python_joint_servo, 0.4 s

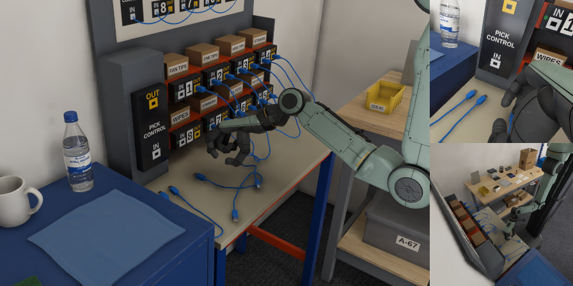R joints -1 -11 121 26 -67 -4, 506 137 119, 7 40 -91, 97 17 15, 11, tips 22 35 128, 23 78 131, 8 52 90, -14 48 80. Torso joints 735. Base. Camera -176 830 714, 63 -61 -48, -69 -72 2
arm.servo_j([-0.021, -0.188, 2.107, 0.462, -1.167, -0.061])
arm.gripper.move(0.011)
arm.move_thumb(0.022, 0.035, 0.128)
arm.move_index(0.023, 0.078, 0.131)
arm.move_middle(0.008, 0.052, 0.090)
arm.move_ring(-0.014, 0.048, 0.080)
torso.move(0.735)
base.move(0.000, 0.000, 0.000)

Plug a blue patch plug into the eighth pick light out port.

arm.servo_j([0.094, -0.169, 2.023, 0.701, -1.409, -0.346])
arm.gripper.move(0.012)
arm.move_thumb(0.021, 0.035, 0.128)
arm.move_index(0.023, 0.079, 0.131)
